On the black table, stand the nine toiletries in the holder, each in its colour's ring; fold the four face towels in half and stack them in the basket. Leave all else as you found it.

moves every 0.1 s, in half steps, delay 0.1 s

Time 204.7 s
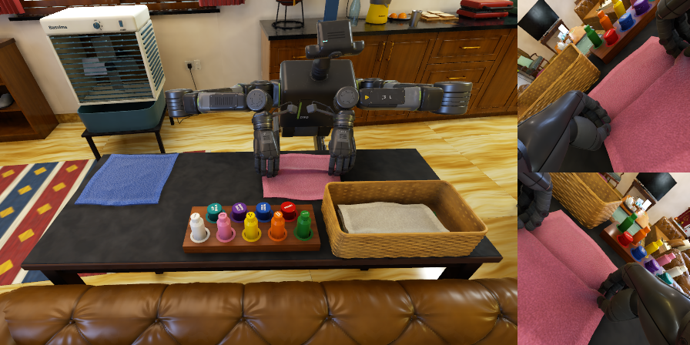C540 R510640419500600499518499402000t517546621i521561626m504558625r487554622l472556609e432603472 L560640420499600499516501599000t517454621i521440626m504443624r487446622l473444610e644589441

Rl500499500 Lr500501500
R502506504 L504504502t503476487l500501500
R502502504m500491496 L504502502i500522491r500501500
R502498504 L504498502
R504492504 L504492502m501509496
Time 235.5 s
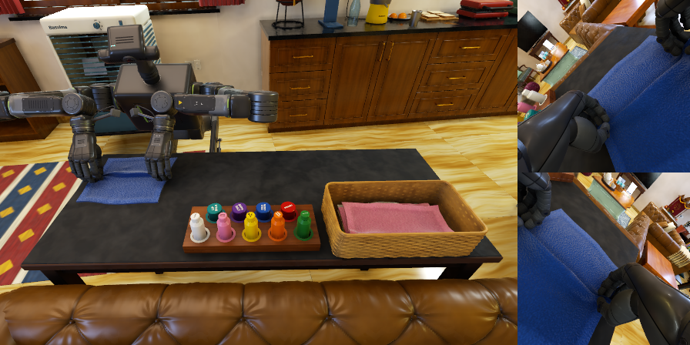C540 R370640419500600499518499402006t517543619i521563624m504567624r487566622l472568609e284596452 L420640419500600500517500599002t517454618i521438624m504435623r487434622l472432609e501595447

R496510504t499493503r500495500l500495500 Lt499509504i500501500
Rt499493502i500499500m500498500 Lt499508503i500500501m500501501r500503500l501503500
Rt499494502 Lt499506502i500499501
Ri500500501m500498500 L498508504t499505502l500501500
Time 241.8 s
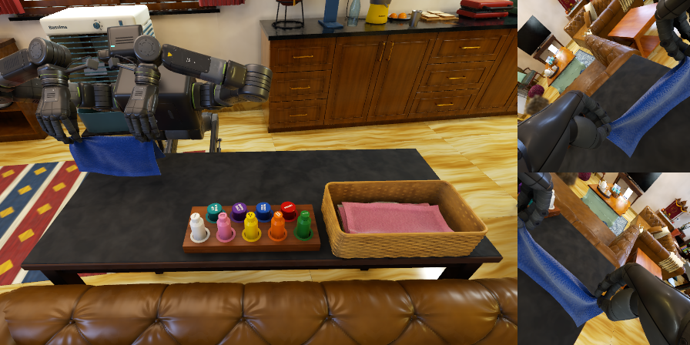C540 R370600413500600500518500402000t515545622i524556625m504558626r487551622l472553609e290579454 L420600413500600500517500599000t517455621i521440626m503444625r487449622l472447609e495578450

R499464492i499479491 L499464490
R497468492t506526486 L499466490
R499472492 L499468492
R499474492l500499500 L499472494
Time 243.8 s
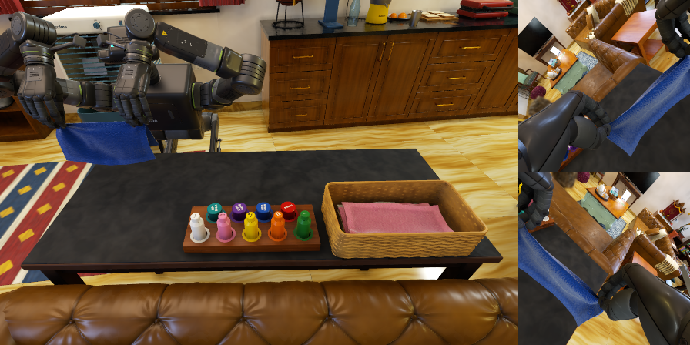C540 R371586409500600500518500402000t513547622i518558626m503558626r487550622l472552609e295574453 L421586409500600500517500599000t517455621i521439626m503444625r487449622l472447609e491572451

hold
hold
B500503500
B500508500
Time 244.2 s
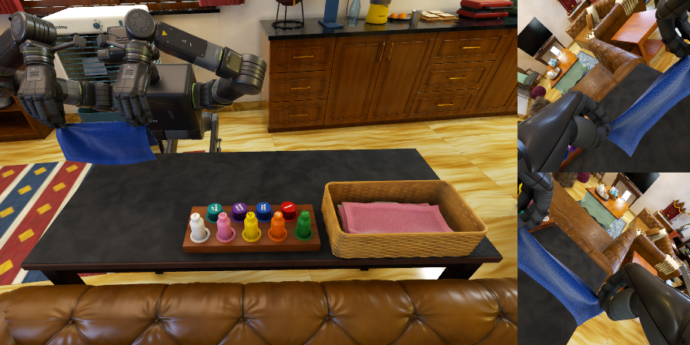C540 R371586409500600500518500402000t513547622i518558626m503558626r487550622l472552609e295574453 L421586409500600500517500599000t517455621i521439626m503444625r487449622l472447609e491572451

R500502502 B501515500
B502521500
B502527500
B502533500
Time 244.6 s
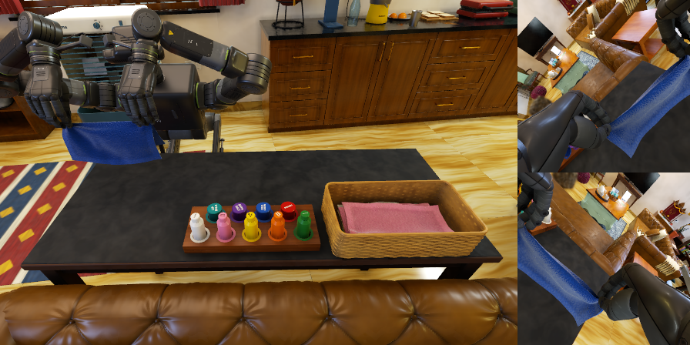C540 R377586409500600500518500402000t513547622i518558626m503558626r487550622l472552609e301574453 L426586408500600500517500599000t517455621i521439626m503444625r487449622l472447609e496572451

B502539501
B502544501
B503548501
B503554500
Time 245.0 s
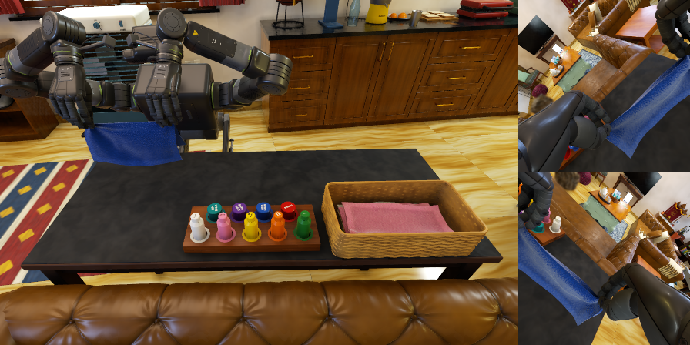C540 R393586408500600500518500402000t513547622i518558626m503558626r487550622l472552609e317574452 L443586408500600500517500599000t517455621i521439626m503444625r487449622l472447609e512572450

B503558500
B504562501
B504565501
B504568501
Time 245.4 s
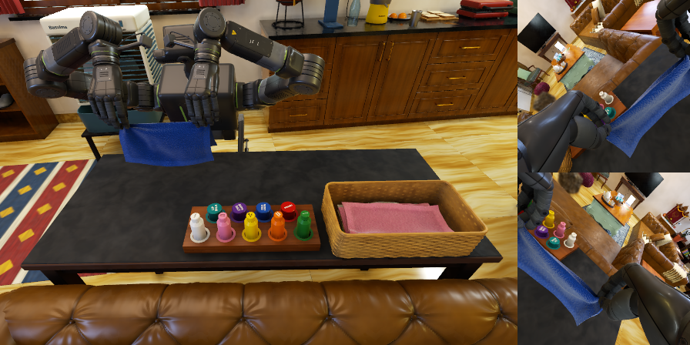C540 R417586407500600500518500402000t513547622i518558626m503558626r487550622l472552609e342574451 L467586407500600500517500599000t517455621i521439626m503444625r487449622l472447609e537572449

B504569500
B504572500
B505573500
B505574502
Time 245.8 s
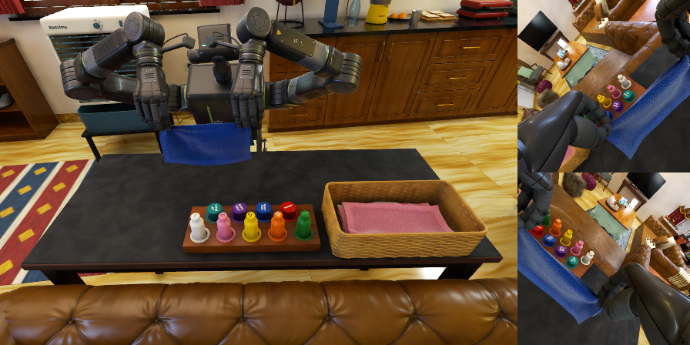C540 R445587404501600500518500402000t513547622i518558626m503558626r487550622l472552609e373573449 L495587404501600500517500599000t517455621i521439626m503444625r487449622l472447609e568573448

B504574501
B504574501
B504573500
B504572501
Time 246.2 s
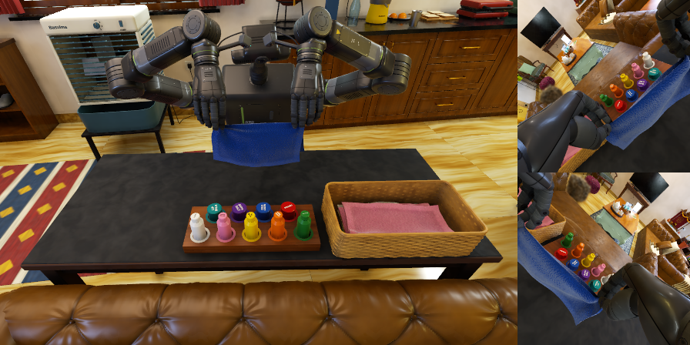C540 R480586404500600500519500402000t513547622i518558626m503558626r487550622l472552609e406572447 L529586404500600500516500599000t517455621i521439626m503444625r487449622l472447609e601573448

B504570501
B504568501
B504566500
B504561500
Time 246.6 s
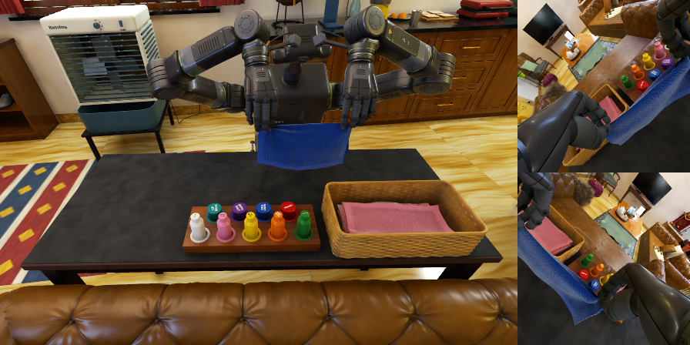C540 R510586402500600500519500402000t513547622i518558626m503558626r487550622l472552609e437573445 L560586402500600500516500599000t517455621i521439626m503444625r487449622l472447609e632573447

B503557501
B503553501
B503548501
B503544500
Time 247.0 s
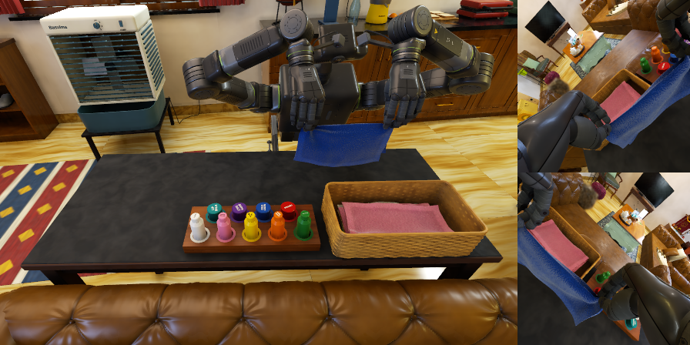C540 R536586401500600500519500402000t513547622i518558626m503558626r487550622l472552609e462573444 L585586402500600500516500599000t517455621i521439626m503444625r487449622l472447609e657573446

B502538500
B502532500
B501526500
B501520500
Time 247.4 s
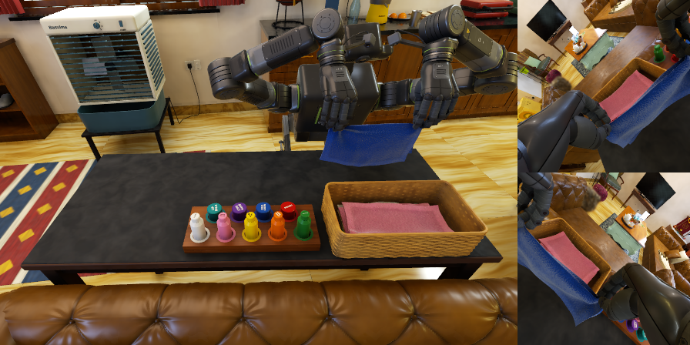C540 R553586400500600500519500402000t513547622i518558626m503558626r487550622l472552609e479573443 L602586401500600500516500599000t517455621i521440626m503444625r487449622l472447609e674573445

B501514500
B501508500
hold
hold
